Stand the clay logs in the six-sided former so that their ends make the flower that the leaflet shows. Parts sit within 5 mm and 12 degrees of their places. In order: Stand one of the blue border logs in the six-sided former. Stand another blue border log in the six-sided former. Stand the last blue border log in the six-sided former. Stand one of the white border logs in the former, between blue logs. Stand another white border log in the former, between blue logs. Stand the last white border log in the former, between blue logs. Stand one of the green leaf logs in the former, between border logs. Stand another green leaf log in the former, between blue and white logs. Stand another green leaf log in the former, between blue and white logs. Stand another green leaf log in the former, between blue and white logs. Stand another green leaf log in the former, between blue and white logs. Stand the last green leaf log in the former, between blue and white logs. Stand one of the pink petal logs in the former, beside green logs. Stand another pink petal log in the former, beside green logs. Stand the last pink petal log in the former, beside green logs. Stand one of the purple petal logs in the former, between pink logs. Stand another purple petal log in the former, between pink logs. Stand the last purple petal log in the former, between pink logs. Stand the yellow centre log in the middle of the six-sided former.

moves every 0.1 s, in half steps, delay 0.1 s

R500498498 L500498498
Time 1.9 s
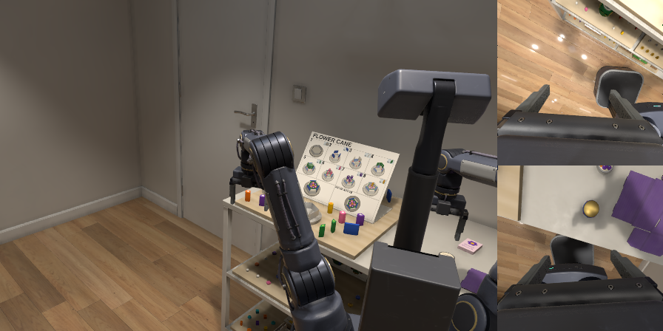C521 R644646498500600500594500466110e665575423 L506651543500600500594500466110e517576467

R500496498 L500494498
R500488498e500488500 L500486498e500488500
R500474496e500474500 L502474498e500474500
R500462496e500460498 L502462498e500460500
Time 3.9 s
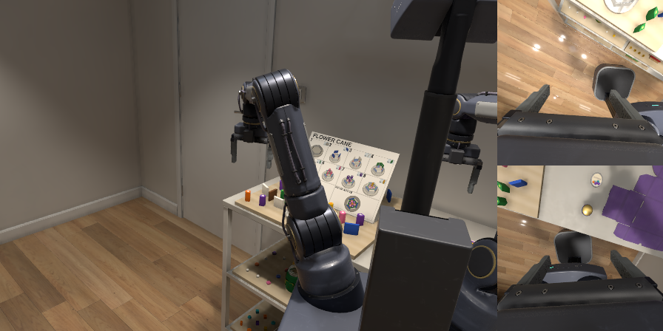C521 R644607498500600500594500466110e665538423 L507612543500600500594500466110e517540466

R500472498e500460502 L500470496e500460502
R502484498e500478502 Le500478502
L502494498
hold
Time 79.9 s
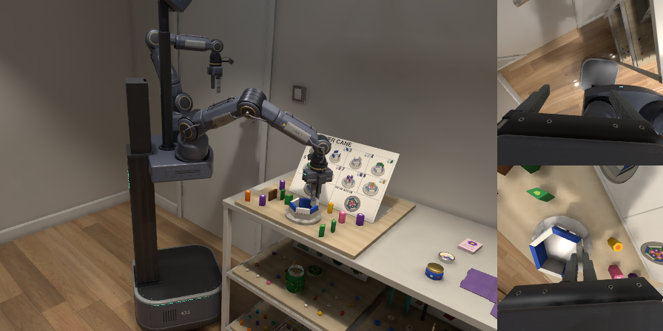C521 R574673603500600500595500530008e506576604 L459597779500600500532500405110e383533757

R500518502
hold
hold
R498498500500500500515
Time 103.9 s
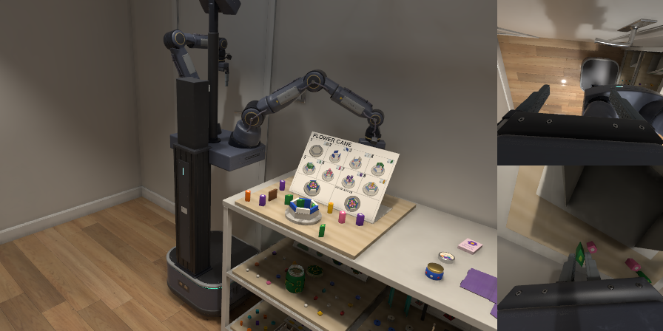C521 R642653661500600500401500514016e577564687 L460597828500600500574500433110e405533772

R446380506503480506500
R447380508503480506500
R447376508503480506500
R444382502503480506500
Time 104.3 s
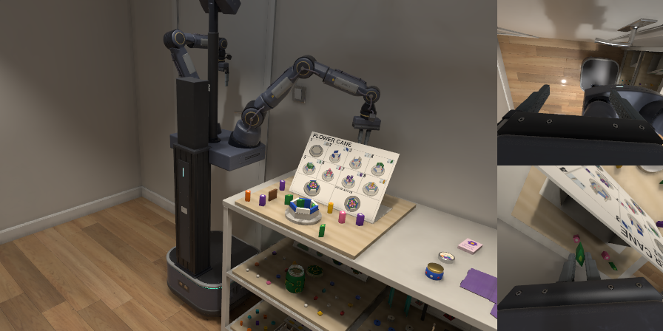C521 R630625663496600501400496498016e561547688 L460597828500600500574500433110e405532773

R439388495502478504500
R423412474502476502500
R410442452502476500500
R404482430502476498500
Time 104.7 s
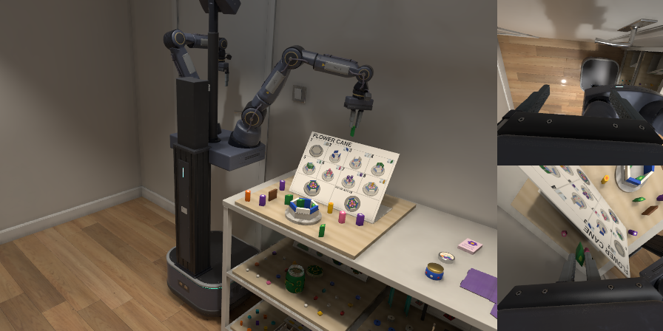C521 R615607658495600502402495481016e547538689 L460597828500600500574500433110e405532773

R409518422502476498500
R416552419502476498500
R427570422500476498500
R435580427500474498500
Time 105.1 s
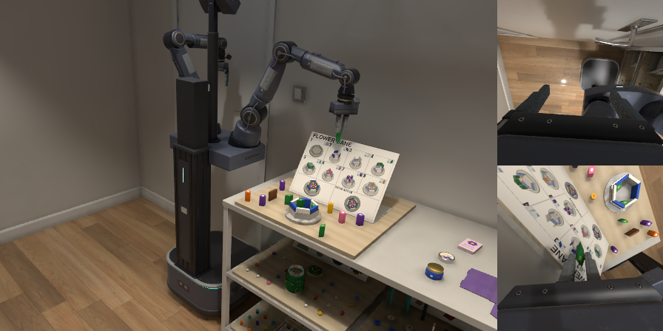C521 R599614643496600503406497467016e542535688 L460597828500600500574500433110e405532773

R440586428498472498500
R442590430498472498500
R444590432498472496500
R444588430498474496500
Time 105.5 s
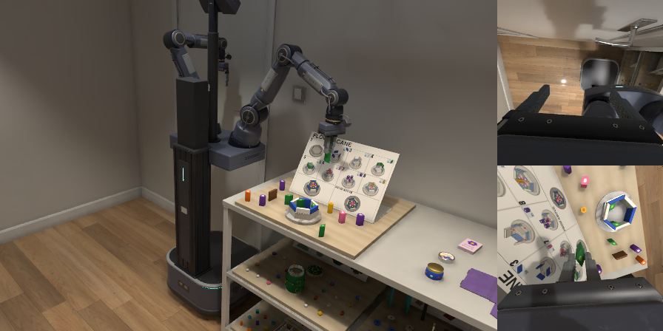C521 R586635627498600501416499446016e547539682 L460597828500600500574500433110e405532772

R442588430498474498500
R442588432498472498500e520544441
R444586434498474498500e513546436
R456576447498480498500
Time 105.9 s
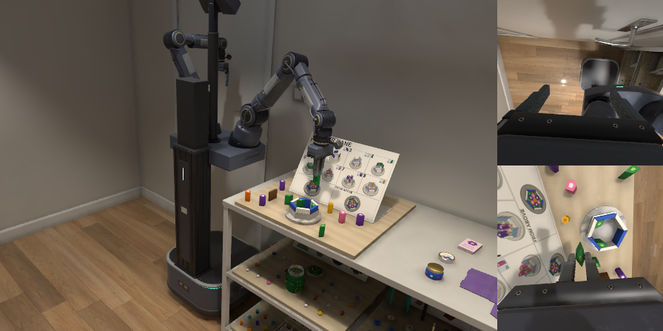C521 R575652614499600500426499433016e551546674 L460597828500600500574500433110e405533772

R470562463498486498500
R484536482498492500500
R493510495500496500500
hold
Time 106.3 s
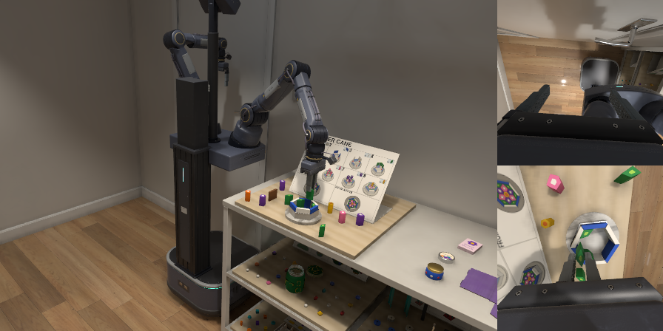C521 R570663607499600499432499426016e553554665 L460597828500600500574500433110e405533772

hold
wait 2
R500498502
R500498504
hold
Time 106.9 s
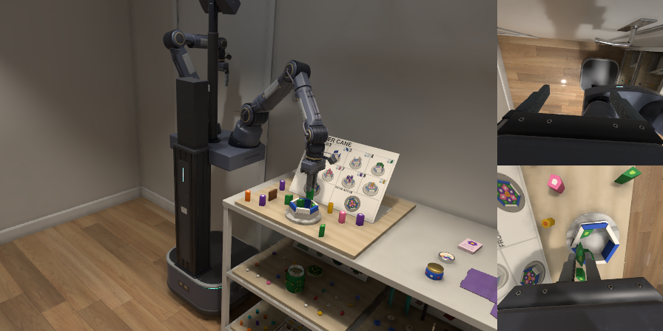C521 R570662607499600500432499426016e553553665 L460597828500600500574500433110e405533772

hold
hold
R498512498500496500500
R495526494500492500500
R493540495504492496500
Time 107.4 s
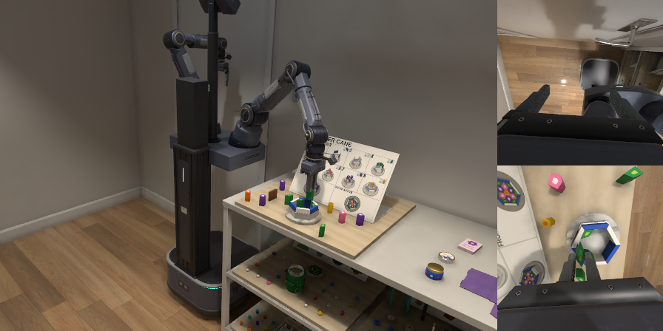C521 R569665607499600500434499424016e553555663 L460597828500600500574500433110e405533772

R496542496505496493500
R498542502505500493500
R503532506504500496500
R501516506502500498500
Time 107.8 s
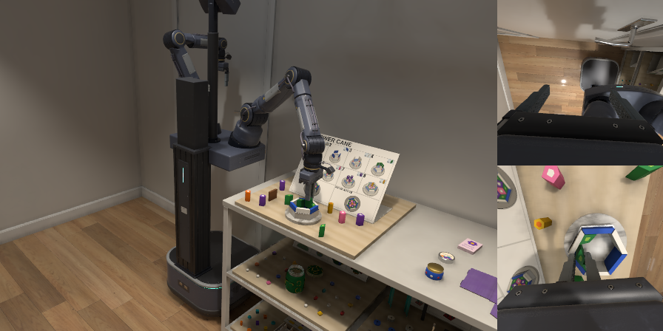C521 R569673606503600503436505424016e553559659 L460597828500600500574500433110e405533772

hold
R498500502
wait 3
R500498502500500500517
hold
hold
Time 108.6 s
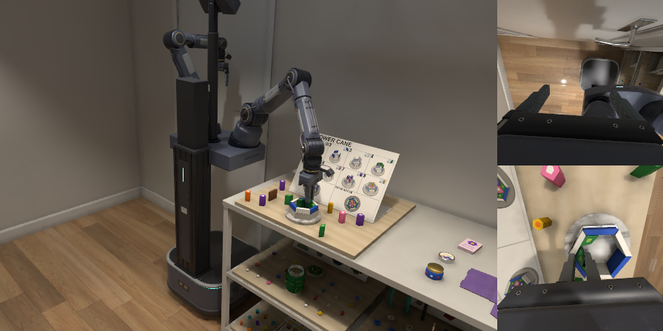C521 R569675607503600504436505424016e554560658 L460597828500600500574500433110e405533772

hold
hold
hold
R499488492500492500500
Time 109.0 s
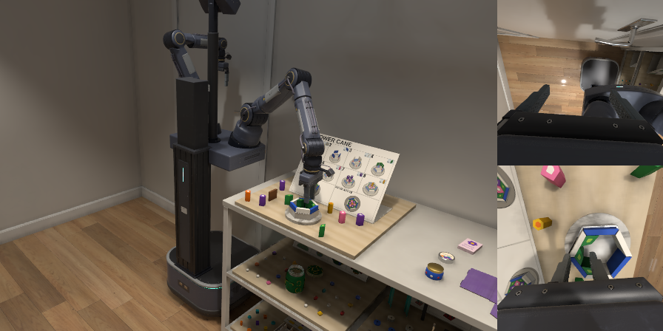C521 R570675607503600504436505424033e554560658 L460597828500600500574500433110e405533772

R501470476498478502500
R505466453494456503500
R509480433491436505500
R509494418491424509500
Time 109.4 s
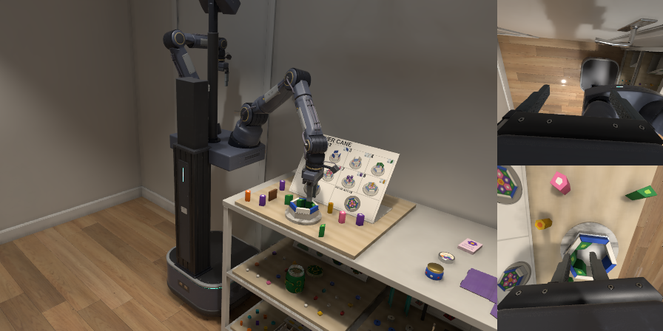C521 R570670600501600502455502411033e553560657 L460597828500600500574500433110e405532772

R511498416491420511500
R511498414493418511500
R511498418495420511500
R511498416495420513500
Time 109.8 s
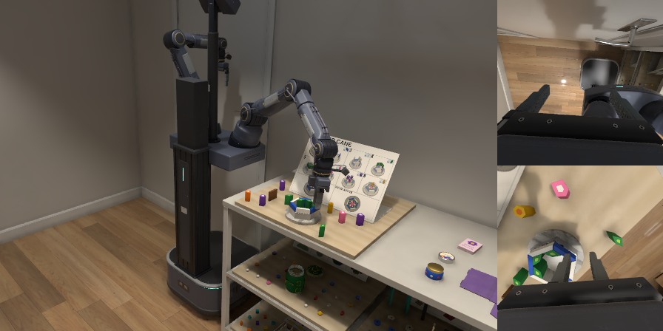C521 R573670580494600495518496402033e552574647 L460597828500600500574500433110e405533772

R513498414496418515500
R510502424495428513500
R507512441497442510500
R504514463499464506500
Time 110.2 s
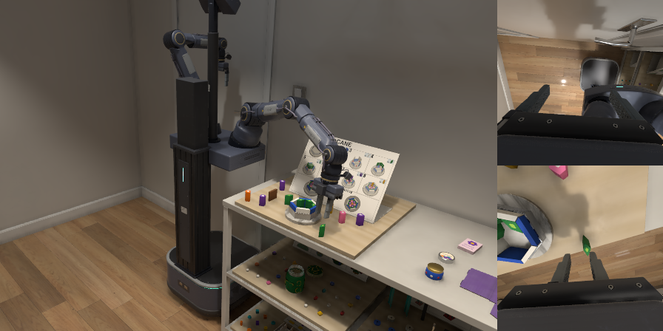C521 R575671564488599489565499424033e551590639 L460597828500600500574500433110e405533772

hold
hold
R500496502498500500500
hold
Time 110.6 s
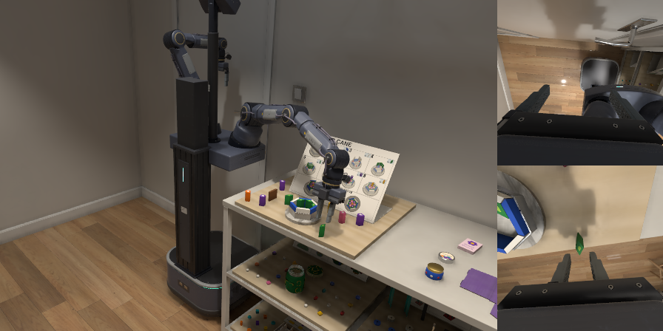C521 R575672562488598487570499428033e551594638 L460597828500600500574500433110e405533772

R500506500
R500522500500500500500
R500532502
R500532502
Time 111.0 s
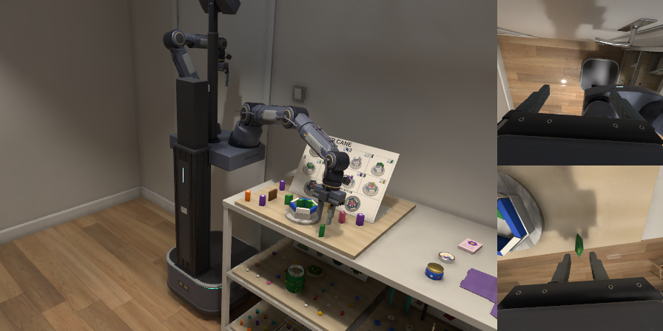C521 R576676562488598488570500428033e551597638 L460597828500600501574500433110e405533772

R500522502
hold
hold
hold
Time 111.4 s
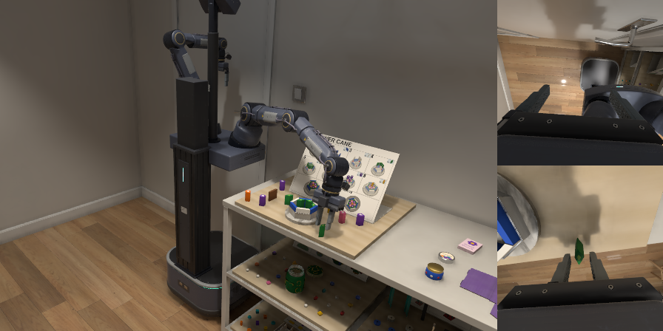C521 R576679562488598487570500428033e552599638 L460597828500600501574500433110e405533772

hold
R498498502500500500479
hold
hold
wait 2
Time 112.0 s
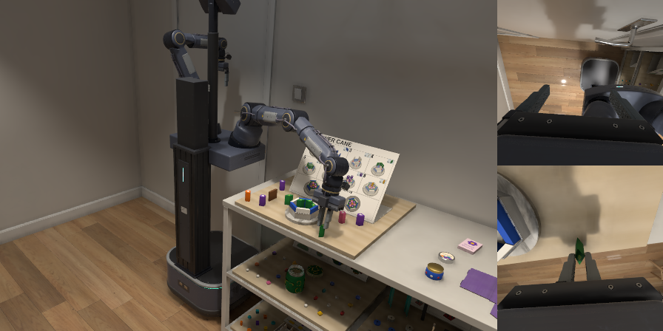C521 R576679562488598487570500428017e552599638 L460597828500600501574500433110e405533772

hold
R500492500
R500468500
R498440502
R498416504
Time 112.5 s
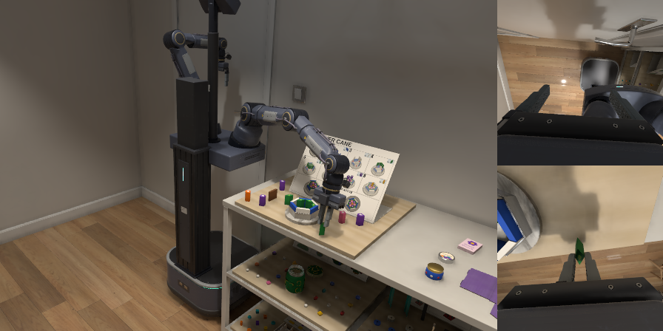C521 R576675562488598487570499428016e552598638 L460597828500600501574500433110e405533772

R495414511500504500500
R488436534500516500500
R477470563502528500500
R469488584502538500500
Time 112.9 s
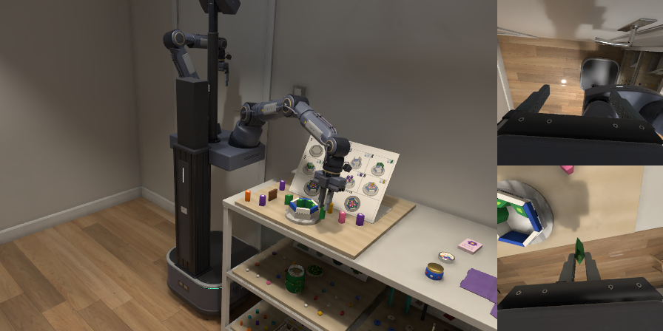C521 R573661568487599489562499421016e551579644 L460597828500600501574500433110e405533772

R463492599500546502500
R463500605500546502500
R468508588502538502500
R478514557502526502500
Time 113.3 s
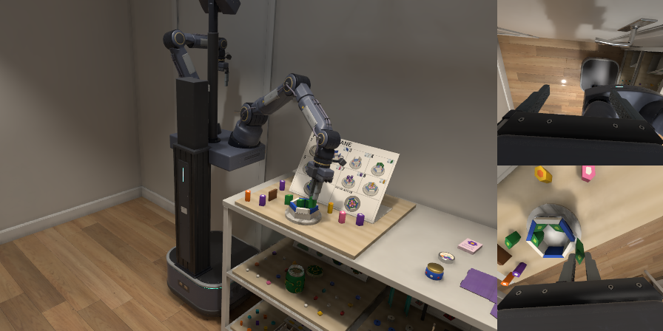C521 R567661586484598493538499407016e552565653 L460597828500600501574500433110e405533772

R489510525
hold
hold
hold
R499510506500500496500
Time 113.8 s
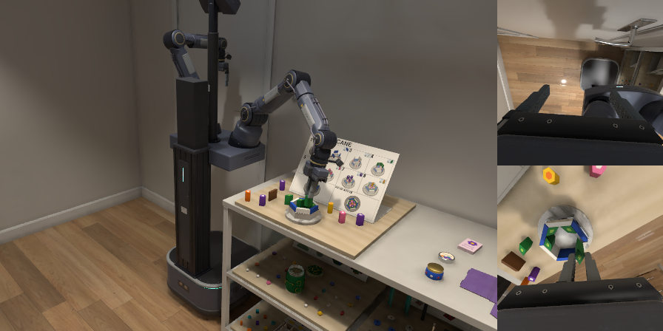C521 R565662591483598495530500405016e553562655 L460597828500600501574500433110e405533772

R497524508499500494500
R497536508497500494500
R497542506494500497500
R500540502492500497500
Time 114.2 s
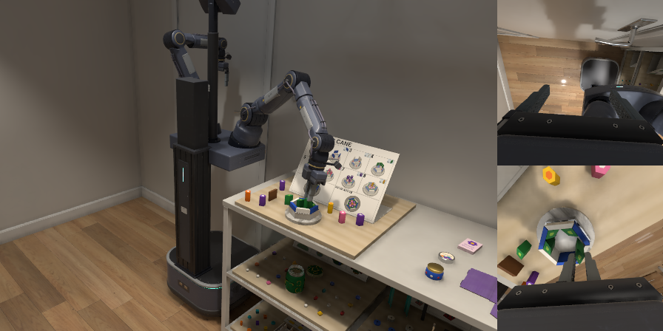C521 R565667592486599494530499405016e552563655 L460597828500600500574500433110e405533772

R502532498494500497500
R502518498496500498500
hold
hold
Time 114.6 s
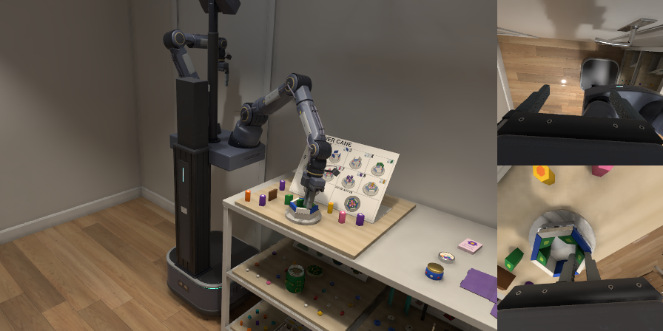C521 R565674591487599490530494405016e554565654 L460597828500600500574500433110e405533772

hold
R498498500500500500517
hold
hold
hold
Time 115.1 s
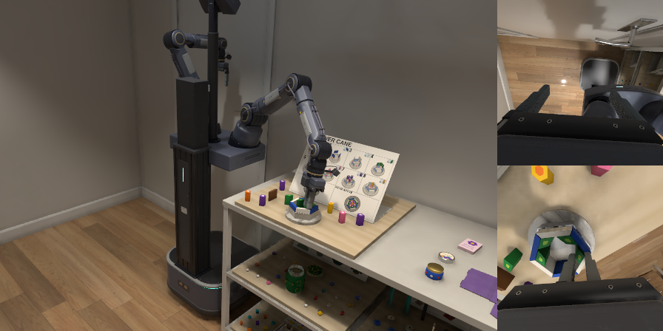C521 R565674591487599490530494405016e554565654 L460597828500600500574500433110e405533772

hold
hold
R499494506
R498472520500502500500
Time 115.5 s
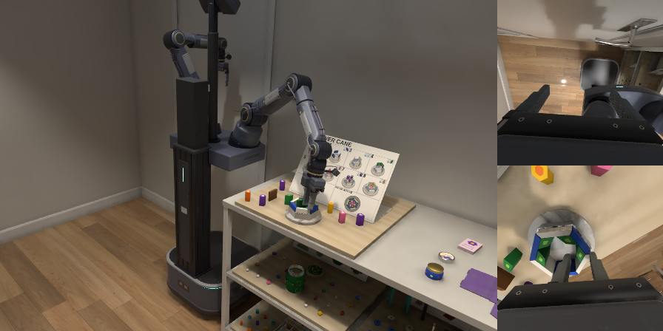C521 R565674591487599490530494405033e554565654 L460597828500600500574500433110e405533772

R495448543500506498500
R493438577500510496500
R488444606500512496500
R487446620500514498500
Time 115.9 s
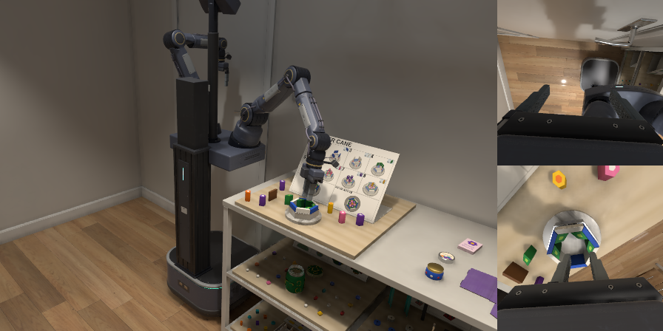C521 R565666600488599490526493404033e552556661 L460597828500600501574500433110e405533772

R487448620500514498500
R489450622502516496500
R487450622502516496500
R487448622502514498500
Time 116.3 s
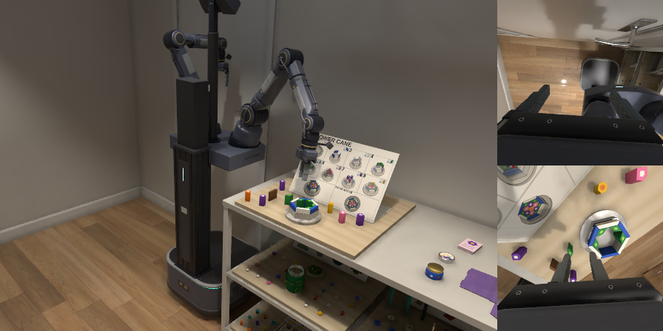C521 R563655624490599490516492402033e545540678 L460597828500600501574500433110e405533772

R487450618502514498500
R487448622502516498500
R487448622502516498500
R491454620502516498500
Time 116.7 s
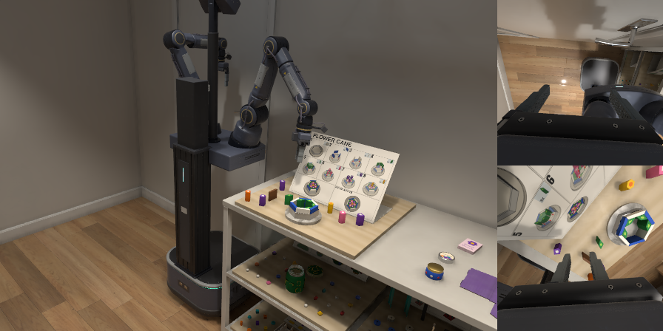C521 R560643653491599492504492400033e523528697 L460597828500600501574500433110e405533772

R495460621502516496500e420486555
R506476622500520496500e440494541
R518494623500526496500e468498520
R532516625500530496500e503502494
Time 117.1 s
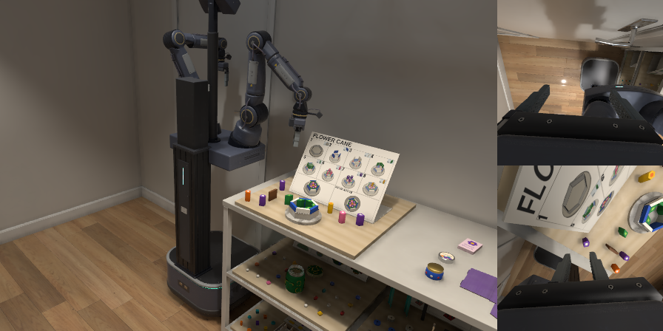C521 R560637675493599492493491401033e511526705 L460597828500600500574500433110e405532772

R541530616500532496500e539504473
R553546611502534496500e577510451
R563556600503534494500
R576572570505532493500
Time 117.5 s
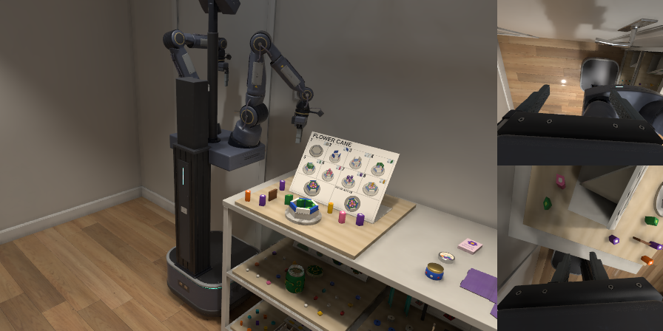C521 R569644702494599492468490406033e523528697 L460597828500600500574500433110e405533772

R587584543509530493500
R592592514511528493500
R590590498509526491500
R572580492507520493500
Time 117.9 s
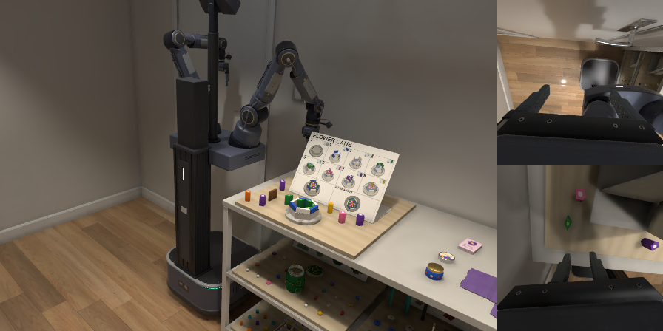C521 R584659709497600497450496413033e546539683 L460597828500600500574500433110e405533772

R549566492506512495500
R528540495502506496500
hold
hold
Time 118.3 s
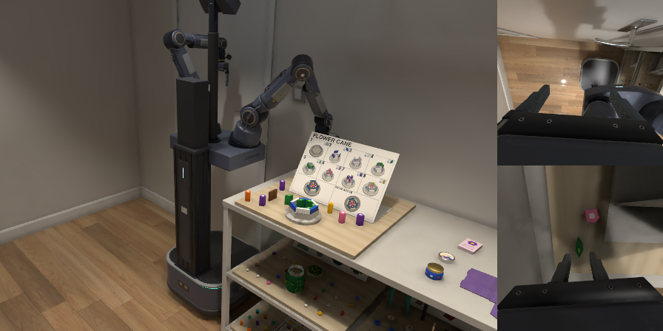C521 R596672708500600500442500419033e560550678 L460597828500600500574500433110e405533772

hold
hold
hold
R498500498
hold
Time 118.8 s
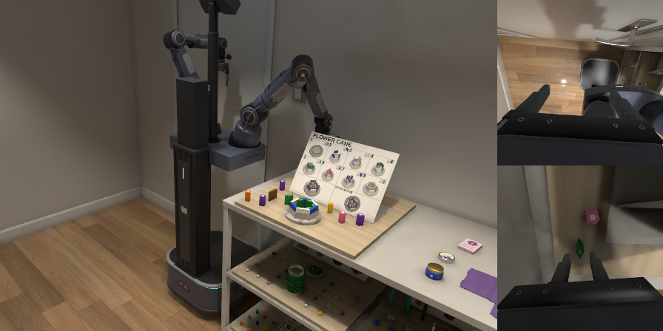C521 R596672707500600500442500419033e560550679 L460597828500600500574500433110e405533772

hold
hold
R500514500500502500500
R500530500
R500534500e525526491
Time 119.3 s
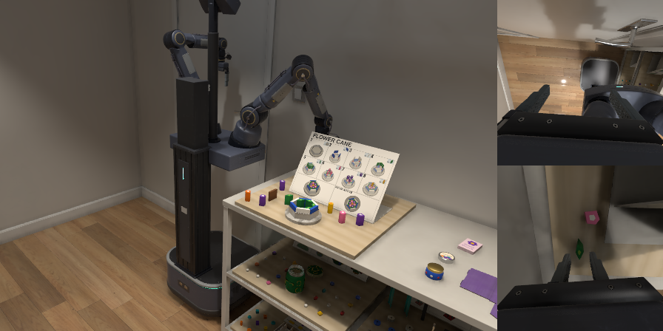C521 R596674707500600500441500419033e561551678 L460597828500600500574500433110e405533772

R498526500e519522492
R498514500e510512497
R498504500e502504502
hold
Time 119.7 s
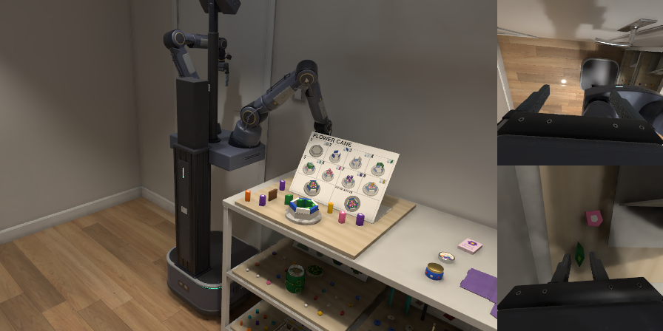C521 R596679707500600500441500419033e565555677 L460597828500600500574500433110e405533772

hold
R500498500500500500479
hold
hold
hold
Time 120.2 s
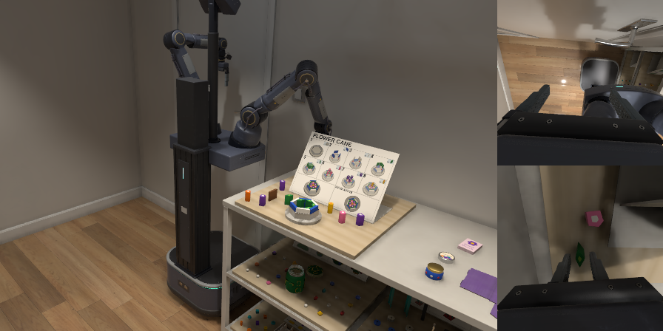C521 R596679707500600500441500419028e565555677 L460597828500600500574500433110e405533772

hold
hold
R498494498
R498466498
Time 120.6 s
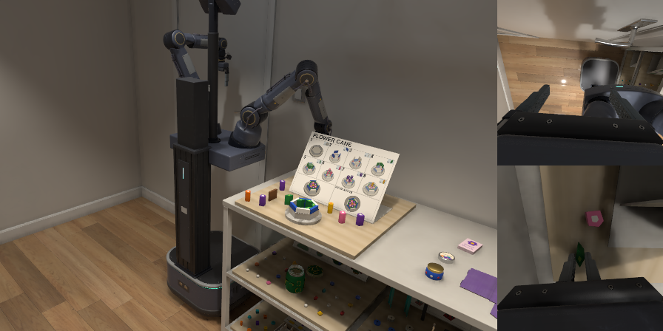C521 R596679707500600500441500419016e565555677 L460597828500600500574500433110e405533772

R498436500
R496412500500502500500
R488404501500506502500
R464400506500518502500
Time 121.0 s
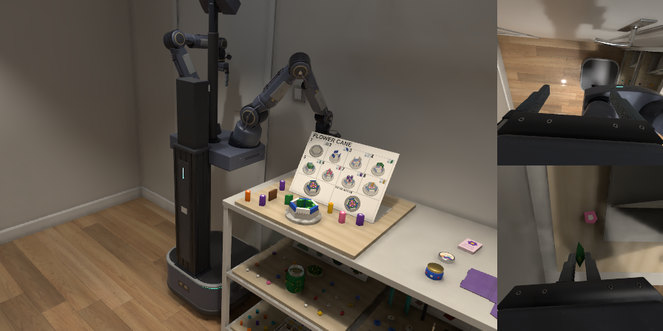C521 R596666707500600500440500420016e557548679 L460597828500600500574500433110e405533772

R437402513498532504500
R421404515496542504500
R417406511497546506500
R413412494496550504500
